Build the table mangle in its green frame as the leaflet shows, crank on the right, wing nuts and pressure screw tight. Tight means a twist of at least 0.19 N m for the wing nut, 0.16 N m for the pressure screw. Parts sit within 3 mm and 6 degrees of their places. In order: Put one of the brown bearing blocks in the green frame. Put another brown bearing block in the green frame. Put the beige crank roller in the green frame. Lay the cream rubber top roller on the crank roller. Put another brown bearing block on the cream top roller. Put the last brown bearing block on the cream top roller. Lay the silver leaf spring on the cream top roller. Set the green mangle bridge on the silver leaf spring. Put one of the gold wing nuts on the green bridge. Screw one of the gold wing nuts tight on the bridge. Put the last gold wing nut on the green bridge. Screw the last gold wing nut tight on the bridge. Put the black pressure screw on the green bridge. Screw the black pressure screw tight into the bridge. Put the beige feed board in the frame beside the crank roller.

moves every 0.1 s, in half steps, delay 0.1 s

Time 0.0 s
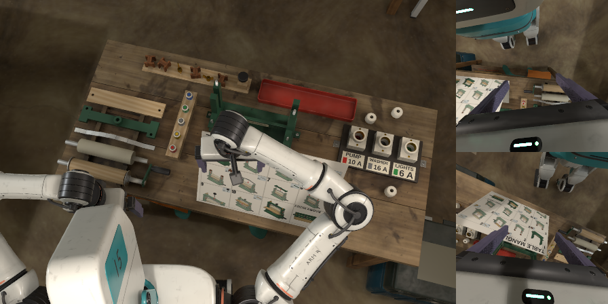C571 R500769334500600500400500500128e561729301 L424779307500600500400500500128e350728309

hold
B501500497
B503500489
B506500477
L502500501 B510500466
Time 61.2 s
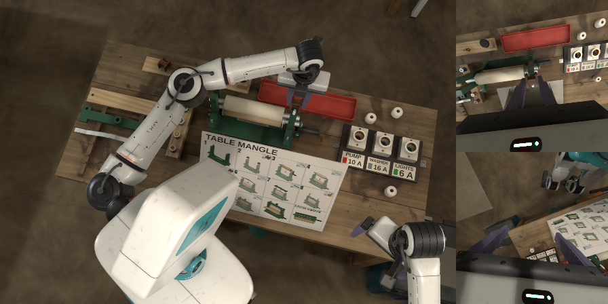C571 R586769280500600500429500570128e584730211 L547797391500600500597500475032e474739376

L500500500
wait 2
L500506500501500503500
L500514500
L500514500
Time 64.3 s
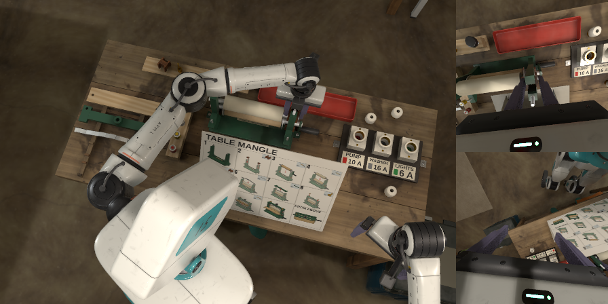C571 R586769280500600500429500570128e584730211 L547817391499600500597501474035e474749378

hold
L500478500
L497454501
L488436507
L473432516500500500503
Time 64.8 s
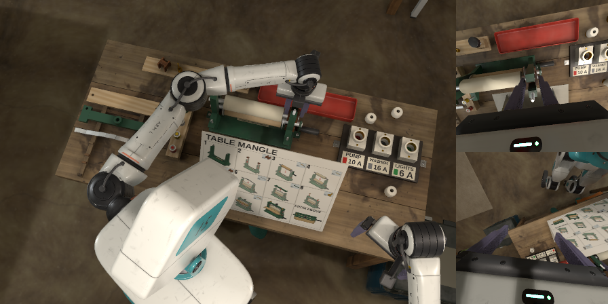C571 R586769280500600500429500570128e584730211 L547812391499600500597501474035e473747377

L445450533500502500500
L420474548500506500500
L410494553497508501500
L410504553497508501500
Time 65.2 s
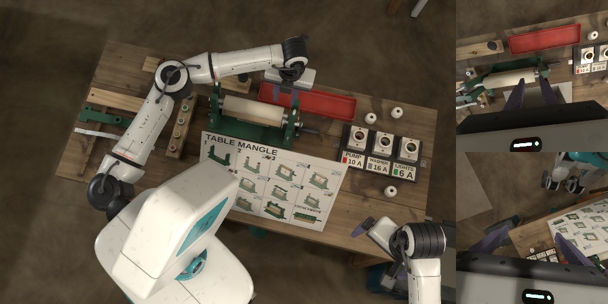C571 R586769280500600500429500570128e584730211 L536801398500600501596500472038e462741383

L411510554500508500500
L410514553500508500500
L410518553499508502500
L411520554499508502504
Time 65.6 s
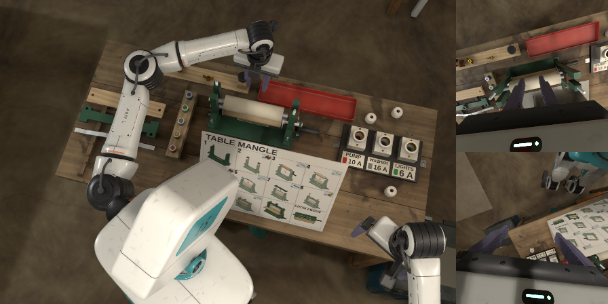C571 R586769280500600500429500570128e584730211 L516803410500600500594500466038e443743391

L413522552499508502500
L413524552500508500505e435508505
L413526552502508501500
L413526552502508501506
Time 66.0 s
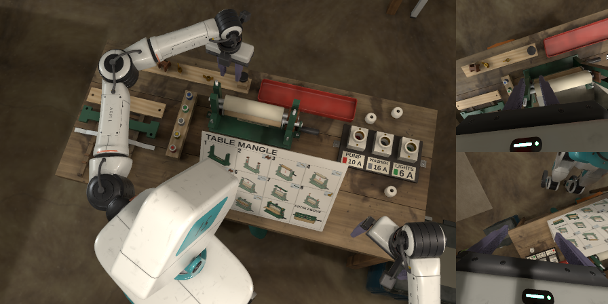C571 R586769280500600500429500570128e584730211 L496808422500600500592500460038e427746393

L414530551500508500500
L414532551500508500500
L414534551499508502500
L415534552499508502500
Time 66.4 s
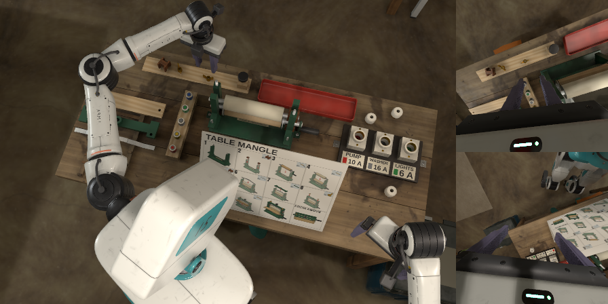C571 R586769280500600500429500570128e584730211 L477815433500600500589500454044e414750392

L416536550500508500500
L416540550502508501500
L418544549502508501500
L420546548500508500500
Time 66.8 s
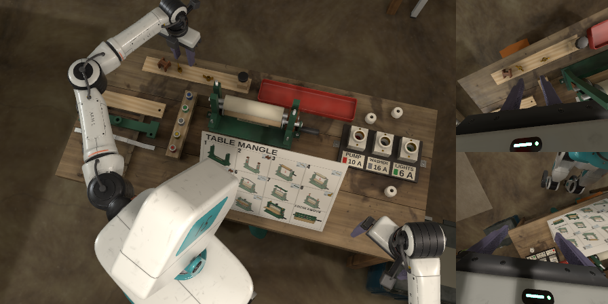C571 R586769280500600500429500570128e584730211 L458823445500600500586500449044e406753390

L427546545501506498500
L436546539503504499500
L452538528502504501500
L471530519
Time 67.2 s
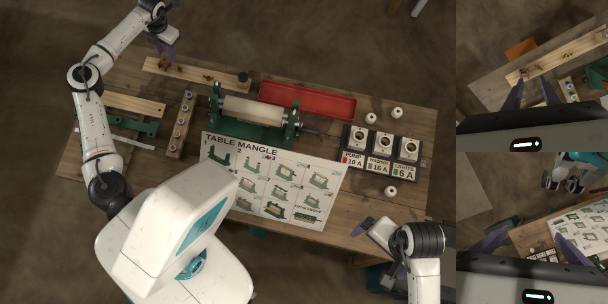C571 R586769280500600500429500570128e584730211 L441833454501600500583499445044e404757390

L486526510
L494522506
L497512501
L500504500
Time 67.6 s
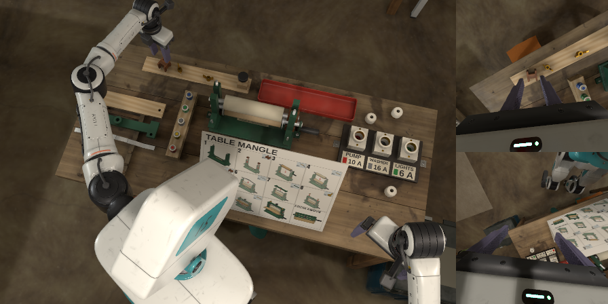C571 R586769280500600500429500570128e584730211 L437839457500600500583500444044e406760390

hold
hold
hold
L500516500e503496499
L501532498e508504503
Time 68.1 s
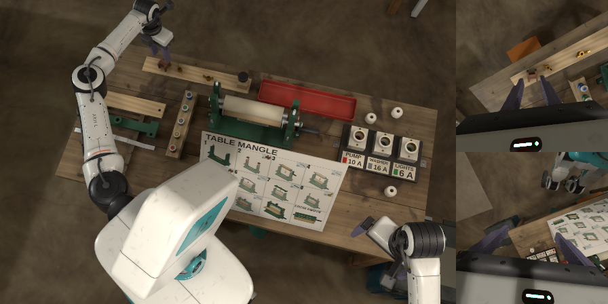C571 R586769280500600500429500570128e584730211 L437840457500600500583500444044e406760390

L500540500
L498540499
L500530500
L500522500
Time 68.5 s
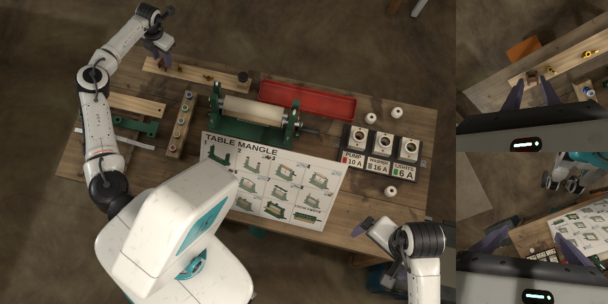C571 R586769280500600500429500570128e584730211 L437848457500600500583500444044e408762390

L500512500
hold
hold
L500500500500500500460
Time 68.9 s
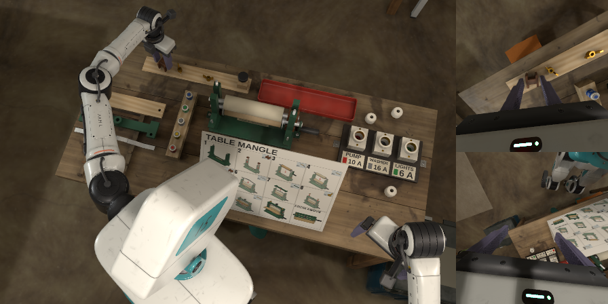C571 R586769280500600500429500570128e584730211 L437851457500600500583500444044e408763390

L500500500500500500460
L500500500500500500460
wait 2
L500500500500500500467
hold
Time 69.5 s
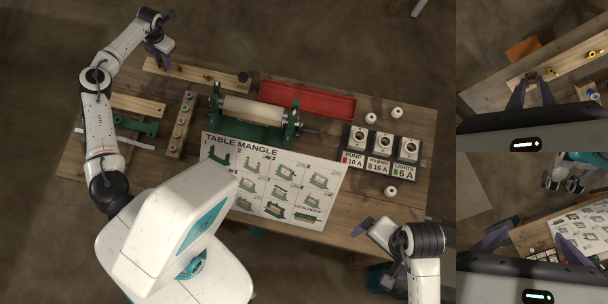C571 R586769280500600500429500570128e584730211 L437851457500600500583500444032e408763390

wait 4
L500476500
L501452498
L511436491500498500500
L523428477500494500500
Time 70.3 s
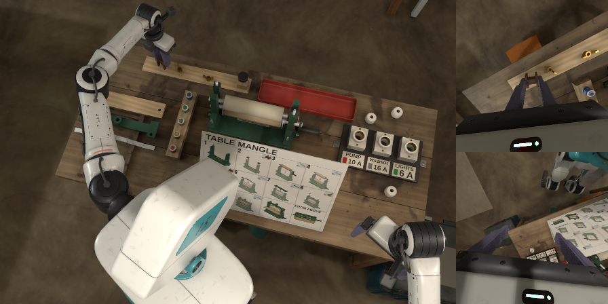C571 R586769280500600500429500570128e584730211 L437846457500600500583500444032e406761390

L532420466500492500500
L539418459497490501500
L545418453497488501500
L549422451497488501500
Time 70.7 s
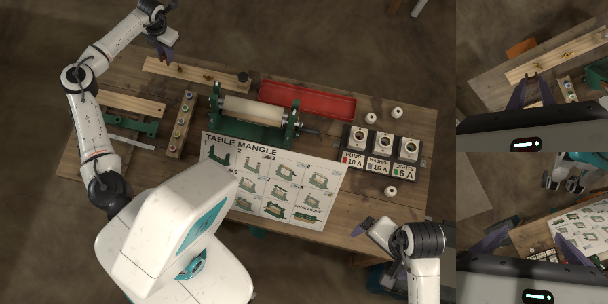C571 R586769280500600500429500570128e584730211 L444829450500600501586500449032e401755388

L550426449497488501500
L552428446498488499500
L556432444500490500500
L557436442499490502500e515476503
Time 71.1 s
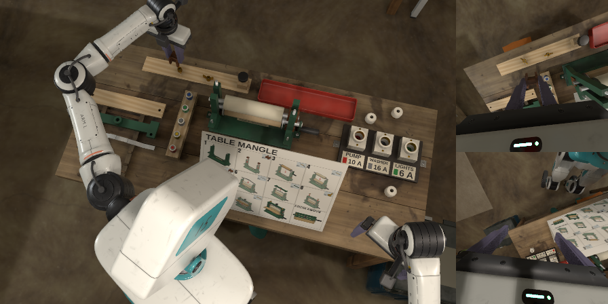C571 R586769280500600500429500570128e584730211 L455812439500600501590500457032e400750388

L560440439497488501500e521474504
L562444438498488499500e527476506
L565450435498488499500e532478507
L566456433498488499500
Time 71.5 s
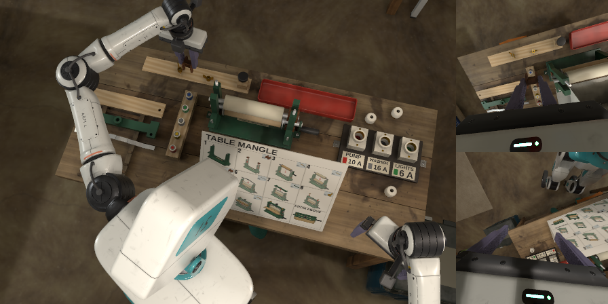C571 R586769280500600500429500570128e584730211 L468798425500600501594500465032e404745389

L566470433498488499500
L564486437497490501500
L548508453497494501500
L528526473500496500500
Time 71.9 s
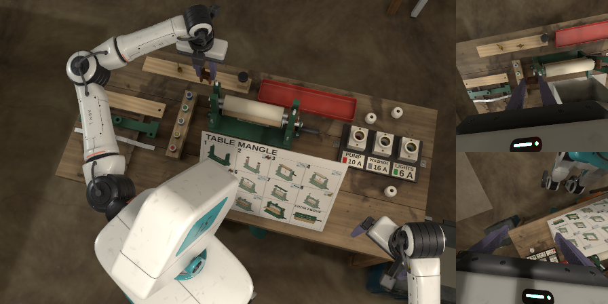C571 R586769280500600500429500570128e584730211 L483791411500600500596500474032e413741390

L510532488
L502526497
L500514500
hold
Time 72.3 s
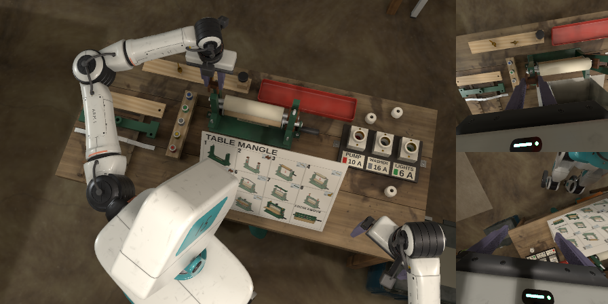C571 R586769280500600500429500570128e584730211 L486797407500600500597500475032e414743391

hold
L502508501498502499500
L502514501
L501514503
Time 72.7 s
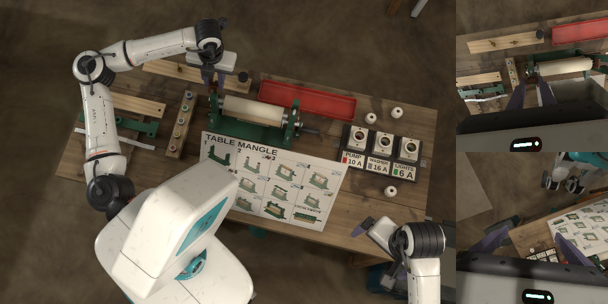C571 R586769280500600500429500570128e584730211 L487798407500600500597500475032e414744391

L499512502
L500512500
L500512500
hold
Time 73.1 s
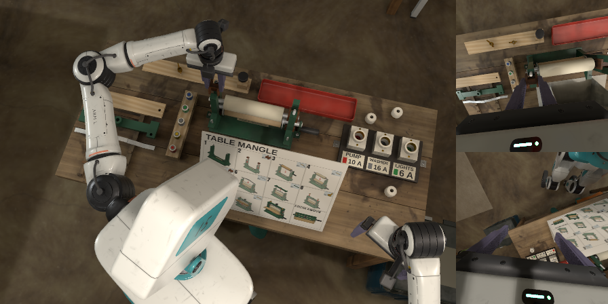C571 R586769280500600500429500570128e584730211 L487801407500600499597500474032e414745391

L500502500
hold
hold
L500524500
L500550500
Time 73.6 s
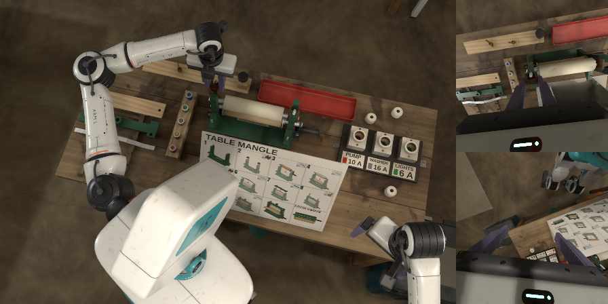C571 R586769280500600500429500570128e584730211 L487802407500600499597500474032e414745391

L501564503
L501560503e493514500
L499544502
L498526503
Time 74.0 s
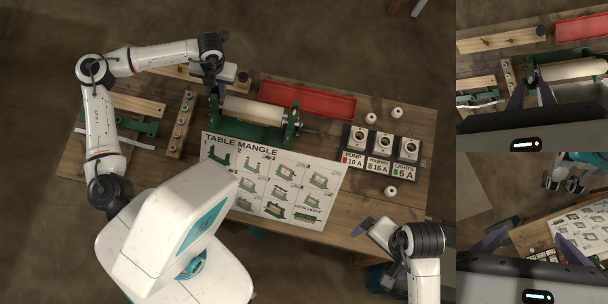C571 R586769280500600500429500570128e584730211 L487814407500600500597500474032e413749391

L499514502
hold
hold
L501502503500500500514
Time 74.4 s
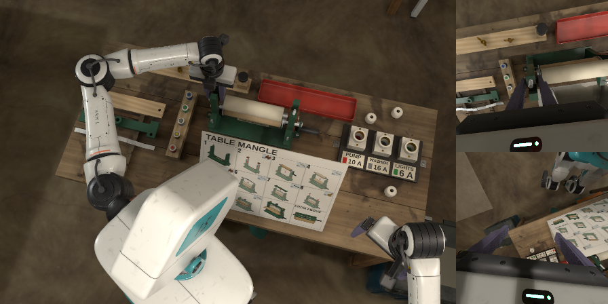C571 R586769280500600500429500570128e584730211 L486817407500600499597500474032e413750392

L501502503500500500503
hold
hold
L500500500
hold
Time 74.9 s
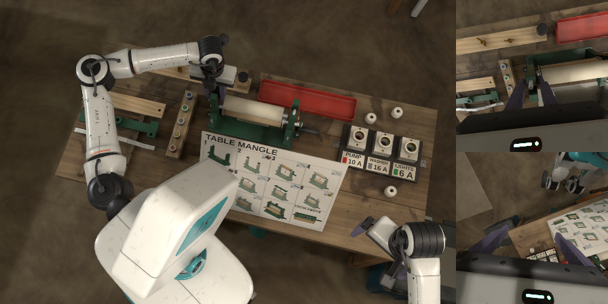C571 R586769280500600500429500570128e584730211 L486818407500600499597500475035e413750392

hold
hold
L500478500
L498452499
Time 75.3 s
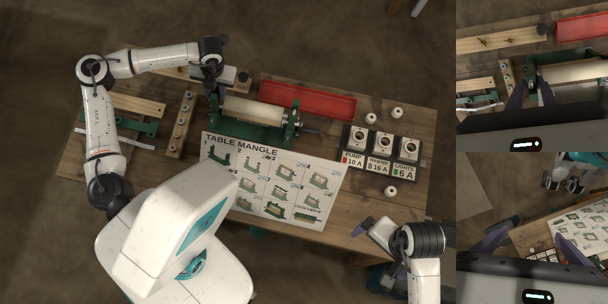C571 R586769280500600500429500570128e584730211 L486817407500600499597500474035e413750392

L489434498
L477430495500504500500
L456448490500516500500
L435468486500528500500
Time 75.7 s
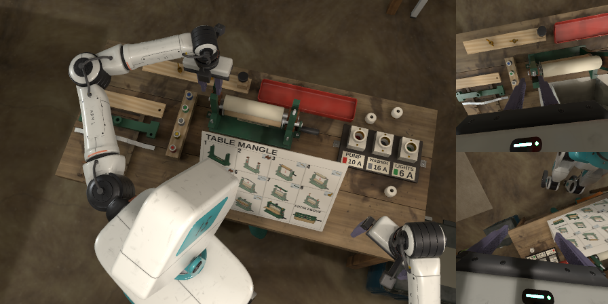C571 R586769280500600500429500570128e584730211 L483803406501600500596499472035e411746391

L424486484500534500500
L423496483499536502497
L421502481499538502497
L421508481499536502500
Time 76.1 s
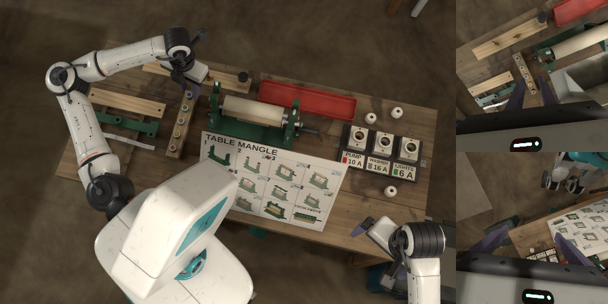C571 R586769280500600500429500570128e584730211 L466800403501600500585500448035e396748386

L423512483500536500500
L423516483500536500500
L423520483499536502500
L423522483499536502500
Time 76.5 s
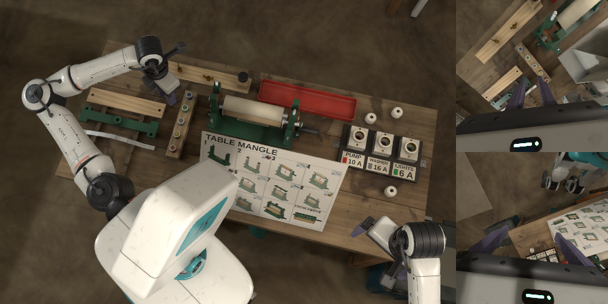C571 R586769280500600500429500570128e584730211 L449803399501600500567500426032e380753377

L424526484499536502500
L424528484499536502500
L427532483499536502500e451528436
L429536484500536500500
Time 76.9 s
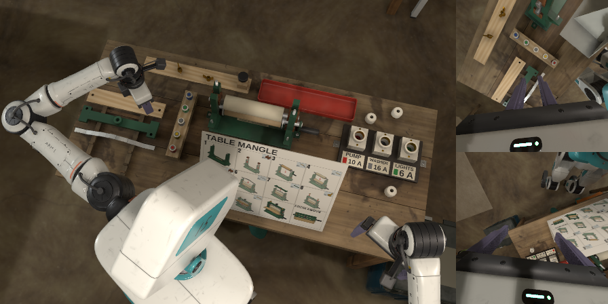C571 R586769280500600500429500570128e584730211 L432809395500600500544500410032e367757364

L431538485500536500500
L432542484499538502500
L433546485499538502500
L435548486502536501500e476516434
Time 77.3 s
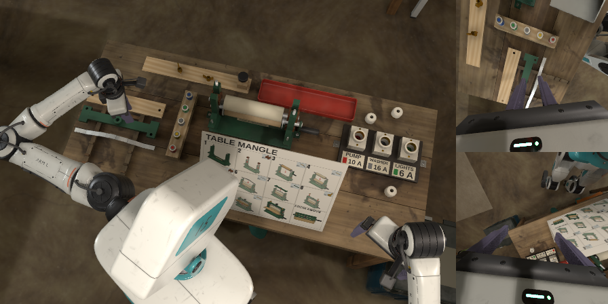C571 R586769280500600500429500570128e584730211 L416818392500600500517499401032e358763349

L439552486502536501500e480514436
L444556487500536500500e484508441
L446560488500534500500e488504446
L450562489500530500500e490504453
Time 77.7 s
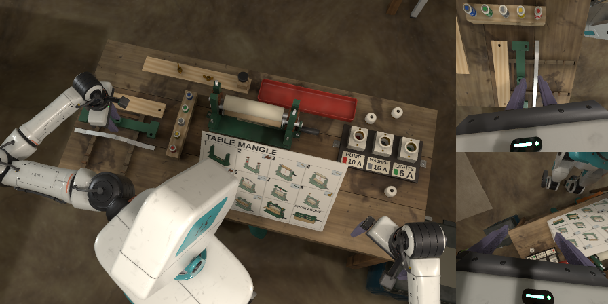C571 R586769280500600500429500570128e584730211 L403830388500600500489500401032e353765334

L464552493502522501500e495500471
L479540496502512501500e498500484
L489530498500506500500e501502496
L494524498e501504498
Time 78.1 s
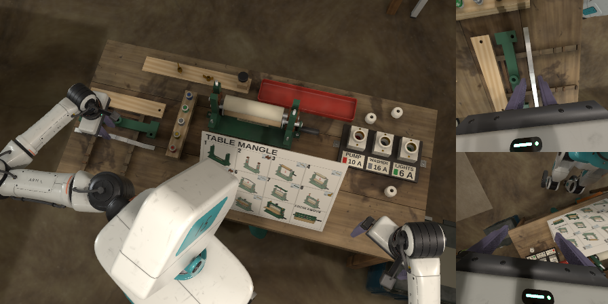C571 R586769280500600500429500570128e584730211 L396841387500600500475500403032e351766327

L498514499
hold
hold
L500514500
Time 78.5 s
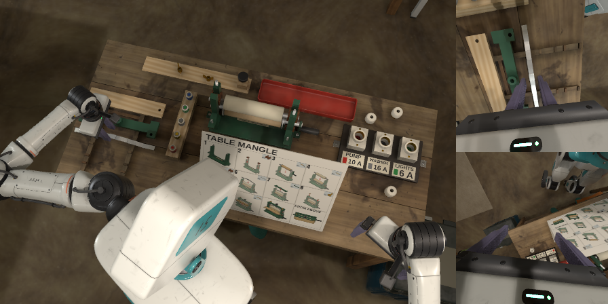C571 R586769280500600500429500570128e584730211 L396844387500600500475500403032e351766327

L500532500501500503500
L500540500
L502538501500500500500e501508506
L500530500
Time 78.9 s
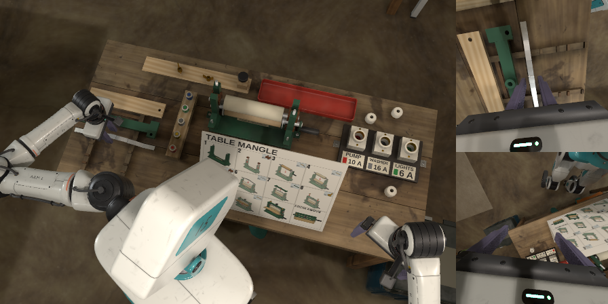C571 R586769280500600500429500570128e584730211 L396851387499600500475500403032e352766328

L500522500
L500512500
hold
hold
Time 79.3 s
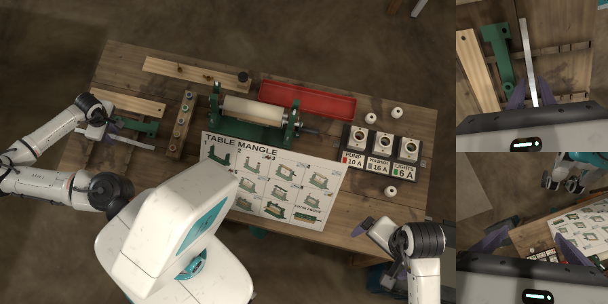C571 R586769280500600500429500570128e584730211 L396855387499600500475500403032e352767329

L501500498500500500468
hold
hold
hold
hold
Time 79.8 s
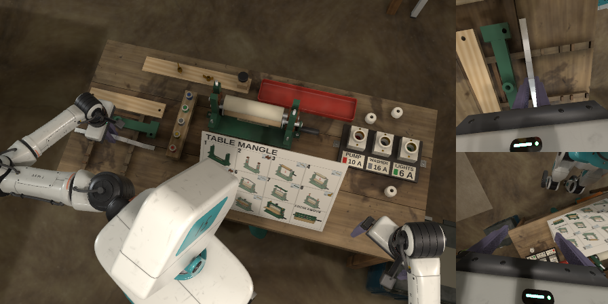C571 R586769280500600500429500570128e584730211 L396855387499600500475500403015e352767329

hold
L500476500
L503452499
L519438503e499496502
L540434505e502502518
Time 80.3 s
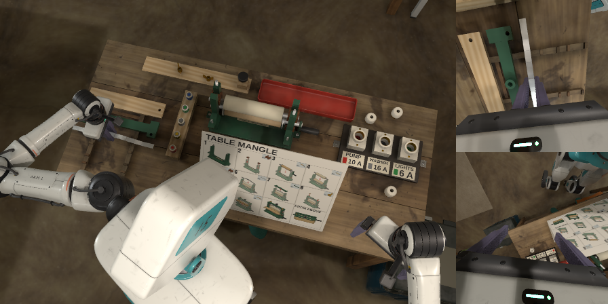C571 R586769280500600500429500570128e584730211 L397848387499600500475500403015e352766328

L562434508e509502544
L578436509
L584438510
L585442509
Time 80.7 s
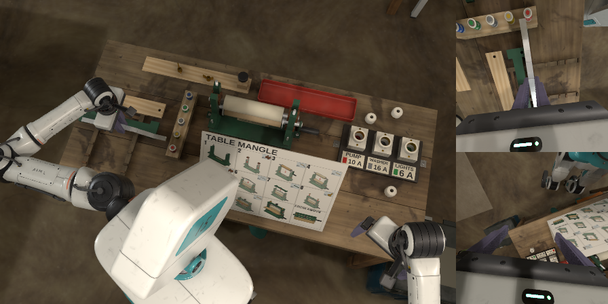C571 R586769280500600500429500570128e584730211 L411833388499600500475500403015e354766337

L588444508
L590446509
L590448509
L590448509
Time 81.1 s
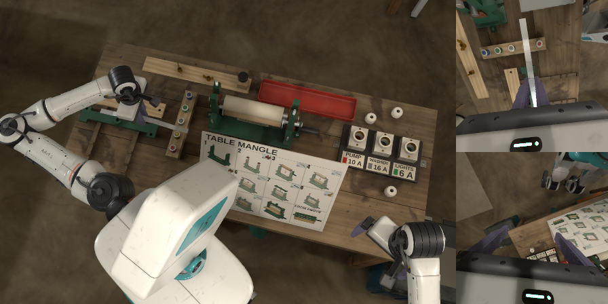C571 R586769280500600500429500570128e584730211 L431821390499600500475500403015e362761357

L592450510
L592450510
L593452509
L593454509e581460556
